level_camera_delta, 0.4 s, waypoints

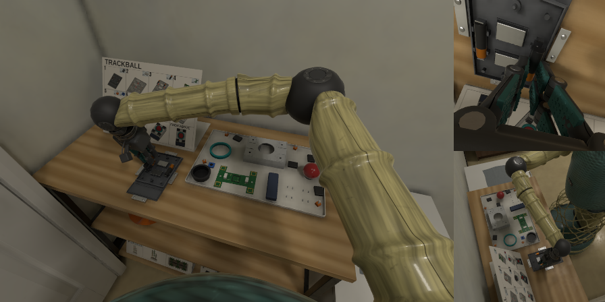R -272 523 507, 9 95 28, -96 0 29, 13. Base. Camera 1376, 0 70 71, 100 0 0

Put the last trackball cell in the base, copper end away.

R500505500500500500495 B500500500
